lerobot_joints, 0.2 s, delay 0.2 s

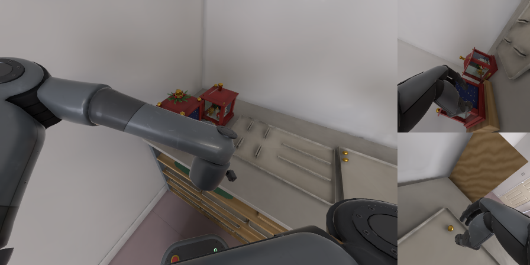R joints 62 122 -112 79 83 -54 100, 171 -866 77, 0 1 -100, -51 -86 -1, 32, tips 17 22 124, 26 71 125, 6 71 125, -13 40 67. L joints 103 30 -86 123 -149 97 -98, 456 -85 146, 61 21 -76, -74 48 -46, 17, tips 17 -23 124, 25 -69 125, 6 -44 75, -13 -40 67. Torso joints 542. Base. Camera 129 -15 517, 68 -13 -72, -18 -98 0
{"right_j1.pos": 61.9, "right_j2.pos": 121.7, "right_j3.pos": -111.9, "right_j4.pos": 78.8, "right_j5.pos": 83.4, "right_j6.pos": -53.9, "right_j7.pos": 100.4, "right_grip.pos": 34, "right_thumb_x.pos": 16.7, "right_thumb_y.pos": 22.4, "right_thumb_z.pos": 123.6, "right_index_x.pos": 25.7, "right_index_y.pos": 71.2, "right_index_z.pos": 124.6, "right_middle_x.pos": 5.6, "right_middle_y.pos": 71.1, "right_middle_z.pos": 124.7, "right_ring_x.pos": -13.1, "right_ring_y.pos": 40.3, "right_ring_z.pos": 66.7, "left_j1.pos": 102.8, "left_j2.pos": 30.3, "left_j3.pos": -85.8, "left_j4.pos": 122.8, "left_j5.pos": -149.3, "left_j6.pos": 96.6, "left_j7.pos": -98.2, "left_grip.pos": 17, "left_thumb_x.pos": 17.0, "left_thumb_y.pos": -23.1, "left_thumb_z.pos": 123.8, "left_index_x.pos": 25.5, "left_index_y.pos": -68.7, "left_index_z.pos": 124.7, "left_middle_x.pos": 5.6, "left_middle_y.pos": -43.8, "left_middle_z.pos": 75.2, "left_ring_x.pos": -13.1, "left_ring_y.pos": -40.4, "left_ring_z.pos": 66.8, "t1.pos": 541.8, "forward.pos": 0.0, "left.pos": 0.0, "turn_left.pos": 0.0}

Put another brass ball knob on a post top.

{"right_j1.pos": 60.0, "right_j2.pos": 117.0, "right_j3.pos": -115.4, "right_j4.pos": 74.4, "right_j5.pos": 87.2, "right_j6.pos": -51.5, "right_j7.pos": 104.1, "right_grip.pos": 34, "right_thumb_x.pos": 16.8, "right_thumb_y.pos": 22.2, "right_thumb_z.pos": 123.6, "right_index_x.pos": 25.4, "right_index_y.pos": 71.5, "right_index_z.pos": 124.6, "right_middle_x.pos": 5.6, "right_middle_y.pos": 71.1, "right_middle_z.pos": 124.7, "right_ring_x.pos": -13.2, "right_ring_y.pos": 39.8, "right_ring_z.pos": 66.2, "left_j1.pos": 102.8, "left_j2.pos": 30.2, "left_j3.pos": -85.8, "left_j4.pos": 122.8, "left_j5.pos": -149.3, "left_j6.pos": 96.7, "left_j7.pos": -98.1, "left_grip.pos": 17, "left_thumb_x.pos": 17.1, "left_thumb_y.pos": -23.1, "left_thumb_z.pos": 123.0, "left_index_x.pos": 25.3, "left_index_y.pos": -68.9, "left_index_z.pos": 124.7, "left_middle_x.pos": 5.6, "left_middle_y.pos": -43.8, "left_middle_z.pos": 75.3, "left_ring_x.pos": -13.2, "left_ring_y.pos": -39.7, "left_ring_z.pos": 66.4, "t1.pos": 541.9, "forward.pos": 0.0, "left.pos": 0.0, "turn_left.pos": 0.0}
